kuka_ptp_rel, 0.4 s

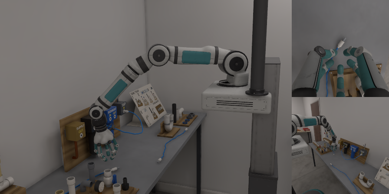R joints -24 75 60 -6 53 -94, 641 235 95, -11 -14 -98, -53 85 -6, 36, tips 0 -26 147, 25 -8 147, 16 21 147, -15 21 146, -25 -8 146. Torso joints 937. Base. Camera -102 1436 711, 39 -90 -22, -92 -39 -4

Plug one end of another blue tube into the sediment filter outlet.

PTP_REL {A1 1.02, A2 4.13, A3 -1.25, A4 -0.43, A5 -2.92, A6 -0.51}
GRIP(36.4)
